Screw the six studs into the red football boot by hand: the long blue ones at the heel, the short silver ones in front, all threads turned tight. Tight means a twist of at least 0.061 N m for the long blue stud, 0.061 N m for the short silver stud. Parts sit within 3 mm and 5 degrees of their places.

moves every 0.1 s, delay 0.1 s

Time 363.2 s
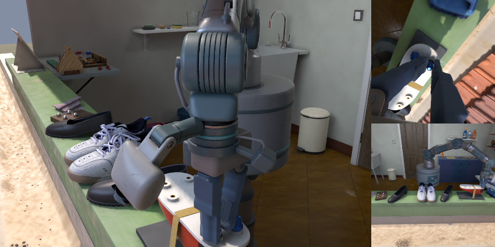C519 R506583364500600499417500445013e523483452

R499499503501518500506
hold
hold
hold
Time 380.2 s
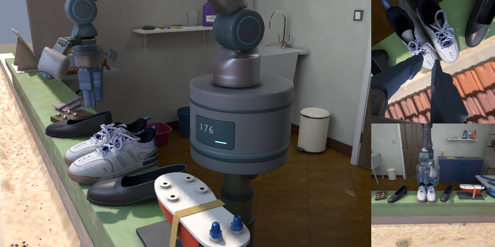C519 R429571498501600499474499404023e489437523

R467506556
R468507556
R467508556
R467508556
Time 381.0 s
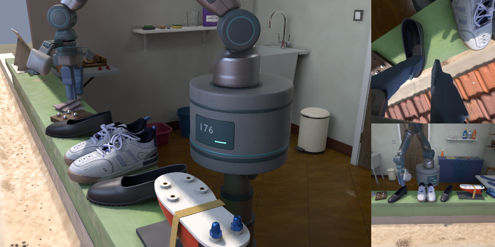C519 R402578546500600499474500403023e471448545

R468515555
R469517554
R469521553
R470524550
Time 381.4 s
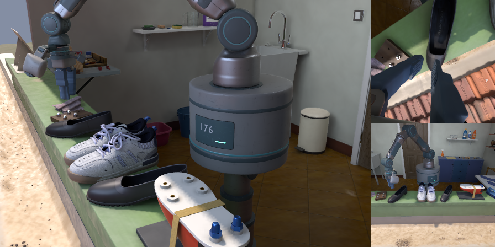C519 R388584569500600500474500403023e461460557

R475526542
R481526532
R489523520
R494519511
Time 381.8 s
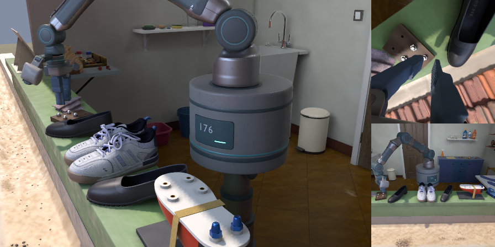C519 R378595587501600500474500403023e452475567

R497513505
R499508502
R500503500
R501501500
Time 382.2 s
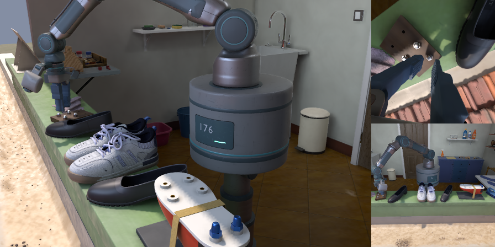C519 R376601590500600500474500403023e450481569

hold
hold
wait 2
R502498500
R503498499
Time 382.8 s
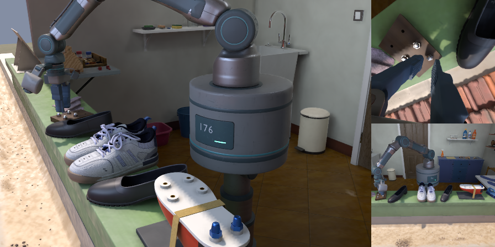C519 R375602590500600500474500403023e450481569

R503498498
hold
hold
hold
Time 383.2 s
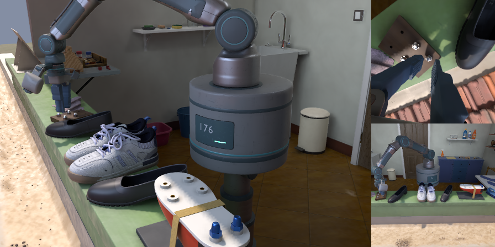C519 R376602590500600500474500403023e450481568

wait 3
R504505501
R505510501499499500500
R505513501
R503512500500499500500
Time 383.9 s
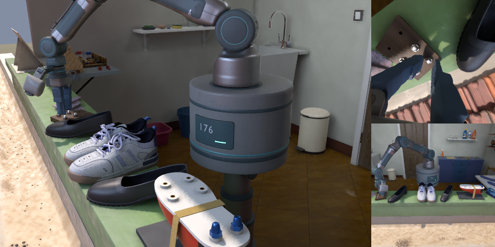C519 R377606590500600500475500403023e449483569

R502510500
R501507501500500500494
R502504502
R502502503
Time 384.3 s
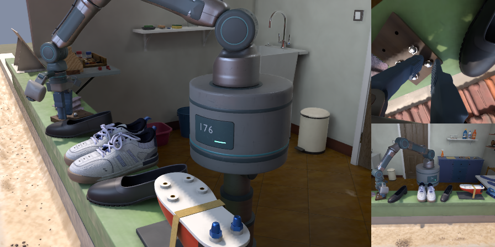C519 R377610590501600500475500403018e448485569

R502501502
hold
hold
R501499500500500500493
hold
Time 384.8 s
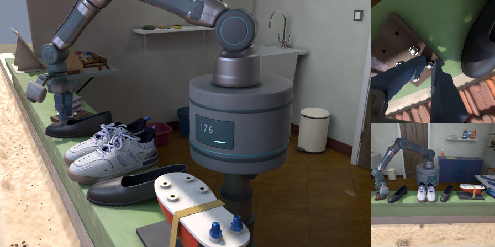C519 R377611591500600500475500403017e448486570

hold
R502499500500500501497
R502499500
R502499500500500500500
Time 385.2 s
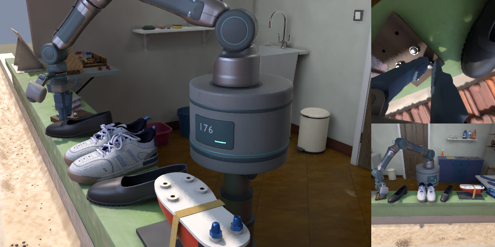C519 R377610591500600500475500403012e448486570

hold
hold
R501495500
R501490500
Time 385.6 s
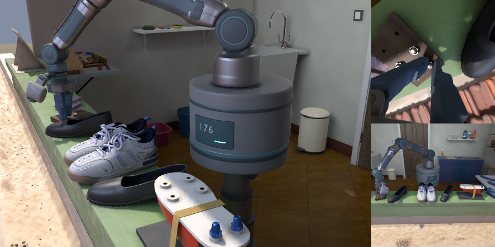C519 R377610591500600500475500403012e448486570

R501482500
R503475499500499500500
R507465493500493500500
R512458485500486500500
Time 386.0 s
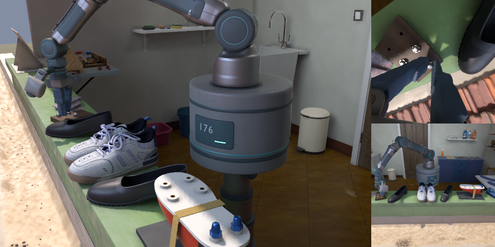C519 R377604591500600500476500403012e450481569

R521457472500480500500
R530460460500476500500
R536466451500470500500
R539472448499466499500
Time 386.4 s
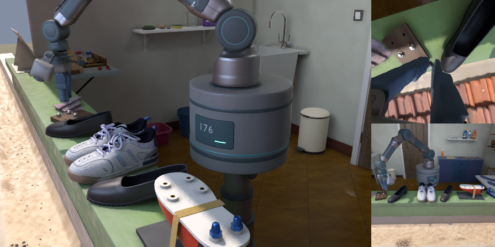C519 R385588580499600500502500400012e458464562

R540478448499464499500
R540482448499464499500
R540484446499464499500
R541486445500464499500
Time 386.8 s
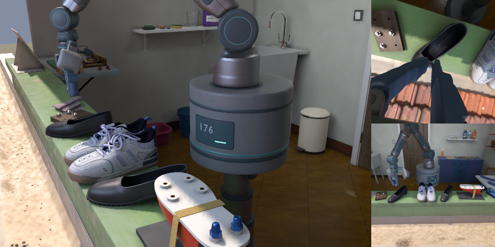C519 R401578557499600500551501414012e470448550

R541488446500463499500
R541490446499463499500
R540492446499464499500
R540493446499464499500
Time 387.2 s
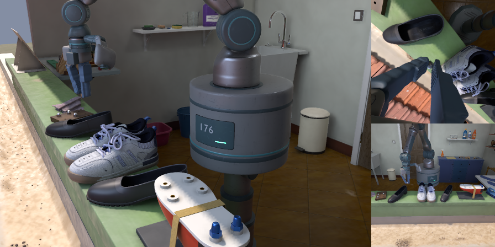C519 R417573534499600501588501452012e482439539

R540494446499464499500
R539494446499464499500
R539495446499463499500
R539496446499463499500
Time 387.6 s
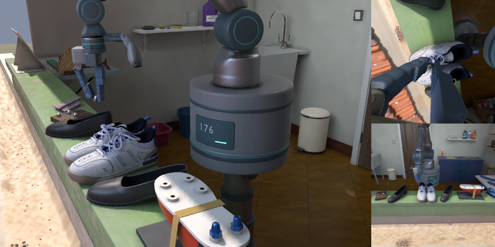C519 R433571511499600501600501503012e492434529

R538497446499464499500
R538497446499464499500
R538497445499463499500
R538498445499463499500
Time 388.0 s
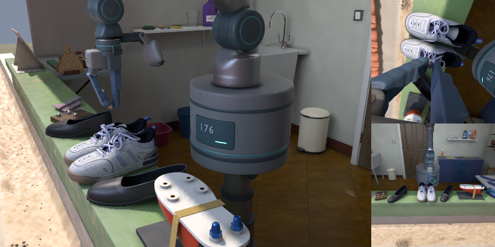C519 R449570489500600501585500553012e501432520

R537499444499464499500
R536500444499464499500
R536500444499464499500
R537500443499463499500
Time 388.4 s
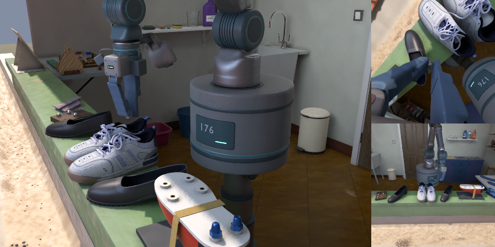C519 R464570465500600501546499589012e507433510

R537501443499463499500
R536502443499464499500
R536502443499464499500
R536502442499464499500
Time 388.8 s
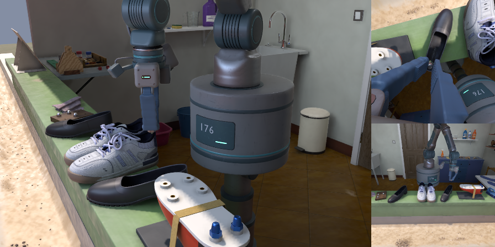C519 R481570439500600501488499599012e514438494

R536503442498467499500
R536503443498471500500
R532503450499475500500
R526503459499479499500
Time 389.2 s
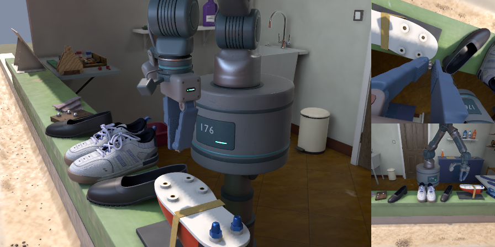C519 R494571418500600501449499586012e518444484

R519502469499485499500
R513501478499490499500
R509501487499494500500
R505500493499497500500
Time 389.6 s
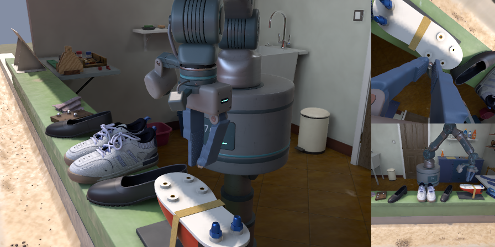C519 R503572402500600501429499570012e522450475

R502500497499498500500
hold
R500499501
hold
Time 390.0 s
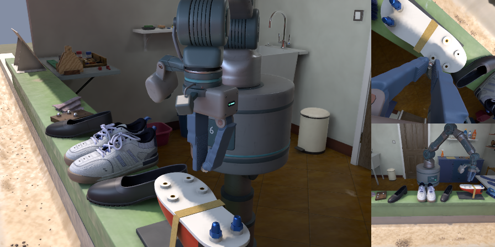C519 R504573401500600500427499569012e523451474

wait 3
R499499502
R498499503
hold
R500498502
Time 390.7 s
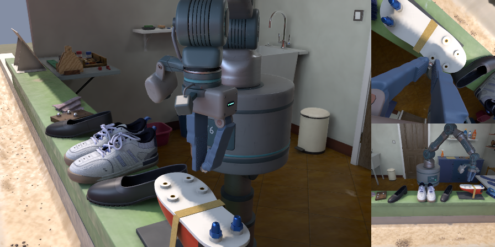C519 R504573401500600500427500569012e522451474

hold
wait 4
R498504502501500500500
R496509503502500501500
R495513503502500502500
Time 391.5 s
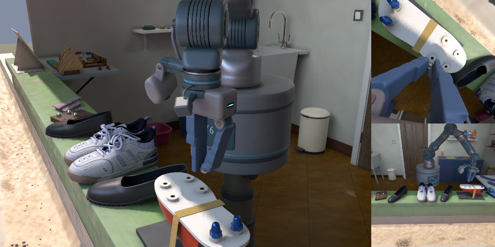C519 R504574401500600501427499569012e522451474

R497514502502500502500
R499512502
R500508502
R500505502
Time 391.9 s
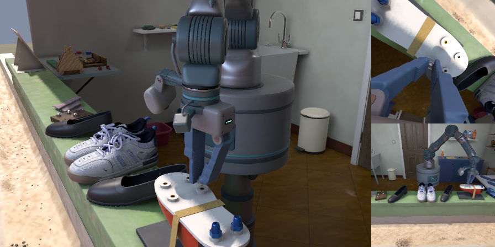C519 R503580401498600504427496569012e522455471

R500504502
hold
R499501501
hold
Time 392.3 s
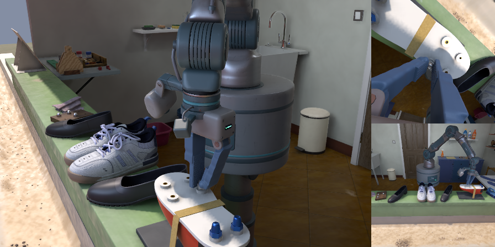C519 R503582402498600504427495569012e522456470

hold
R500499502500512501500
R501500502499526501500
R502500502499542500500
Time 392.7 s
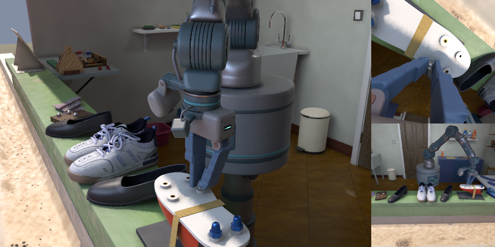C519 R503582402497600505436495577012e522456469

R503500502498553500500
R503500501498559500500
R504500501498560500500
R503500500498560501500
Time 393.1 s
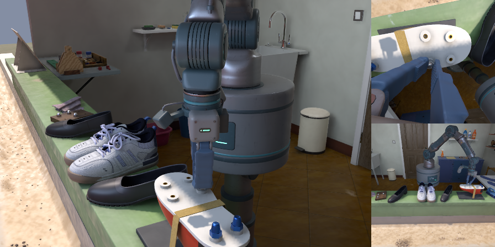C519 R504582402501600503507497600012e521456470

R503500499498560502500
R502500498498560502500
R502500497498560502500
R501500497499560501500
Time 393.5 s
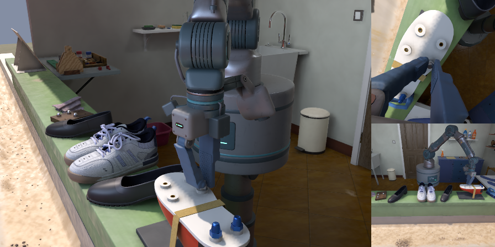C519 R506582402500600501581499559012e522455470

R500500497499560501500
R499500497499560501500
R498500497499560501500
R497500497499560501500
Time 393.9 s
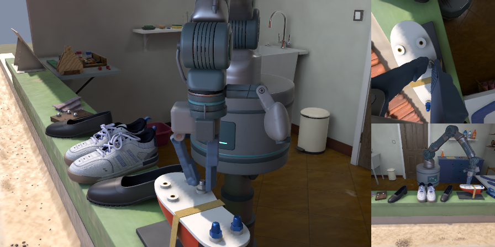C519 R506582400500600501597500476012e522456470

R496500497499559501500
R496500498499559501500
R495500499500560501500
R495500500500560501500
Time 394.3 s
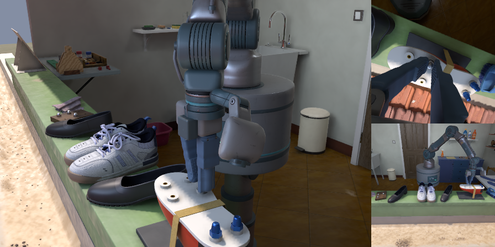C519 R505582399501600500544500410012e522456469

R494500501500560502500
R495500502500560502500
R495500503500560501500
R495500504500559501500
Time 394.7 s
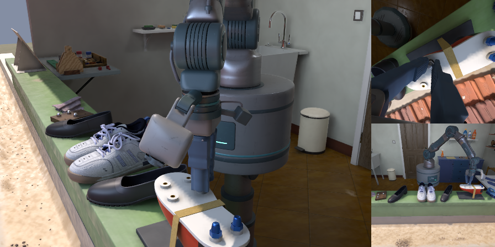C519 R503582399501600500449500414012e521456469

R496500504501557501500
R497500504501548501500
R498500504500535501500
R498500503500519501500
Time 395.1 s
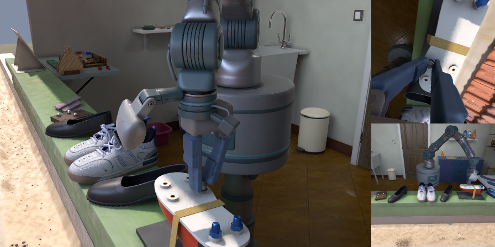C519 R502582400500600500408500461012e520456470

hold
hold
hold
R500499501500500500500
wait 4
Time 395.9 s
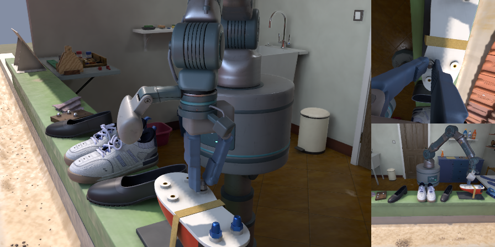C519 R502582400500600499404499472012e521456470

hold
hold
hold
R500499501500500500512
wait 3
R500498502500498500500
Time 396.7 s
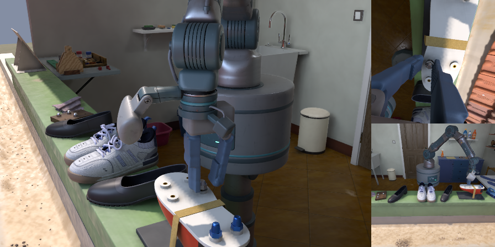C519 R502582400499600500404499472024e521456470

R498498501500491499500
R497498500500480499500
R498498498500462499500
R502498497500447500500
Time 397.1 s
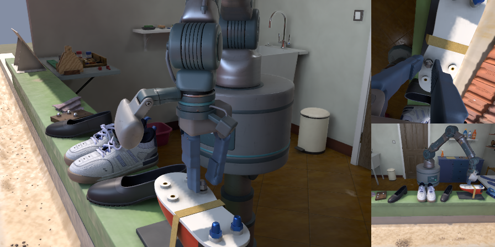C519 R502582399500600500412500452024e520456470

R504498497500440500500
R506499499500439500500
R506499500500439499500
R506499502500439499500
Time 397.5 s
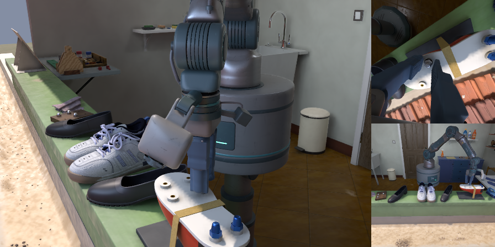C519 R504582398499600500480500402024e521457469

R505499503499439499500
R505499504499439499500
R504498504500439499500
R504498505500440499500
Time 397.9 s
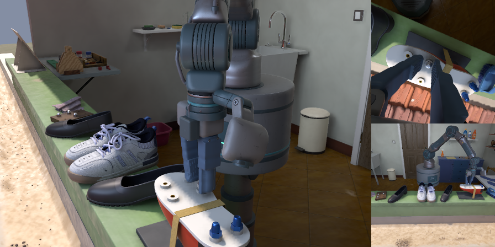C519 R506582398500600500564500423024e522456469

R503498507500440499500
R501498508500439499500
R500499507500439499500
R499499507500439500500
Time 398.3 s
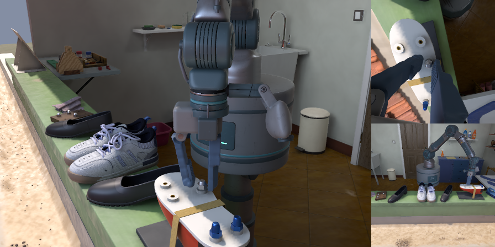C519 R507582400500600500600500502024e523455470

R498499507500439500500
R496498506500439499500
R495499505501440499500
R495499504500440500500
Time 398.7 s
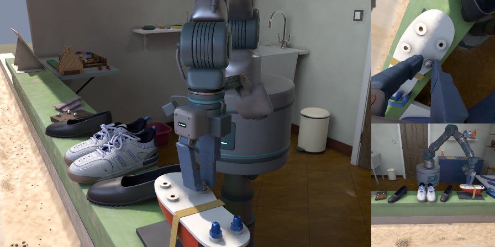C519 R505582403501600500552500585024e522454471

R495499503500439500500
R494498502500439500500
R494499501500439500500
R495499499500443500500
